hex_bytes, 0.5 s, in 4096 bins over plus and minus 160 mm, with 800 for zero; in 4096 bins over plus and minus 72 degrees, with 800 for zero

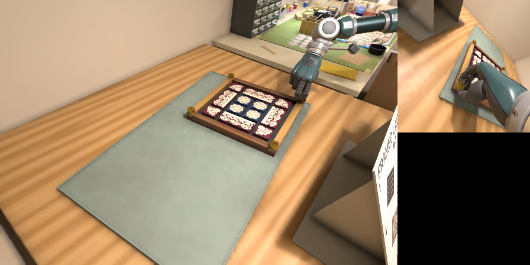R 374 473 737, -4 100 -4, -56 -5 -83, 11, tips 15 34 124, 27 63 126, 5 56 123, -10 43 56, -22 42 51. Base. Camera 522, 2 66 75, 100 -3 0

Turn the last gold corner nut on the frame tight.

7EE8048017FC7FF7F8FEE7817EC81E80A82E81F7FD7DB7F18008008008008008007FF8007FF
